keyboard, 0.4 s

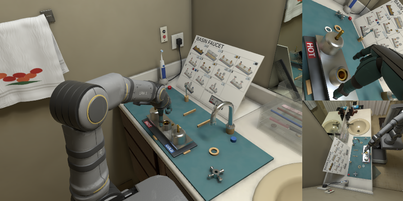R -2 539 702, -2 100 1, 43 0 91, 57, tips 13 -9 104, 13 84 105, 5 37 62. Base. Camera 630, -6 54 84, 99 11 0

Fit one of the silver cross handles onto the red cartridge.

> a7 r36 w72 i4 q3 l2 x28 thumb 0 15 0 index -1 -13 0
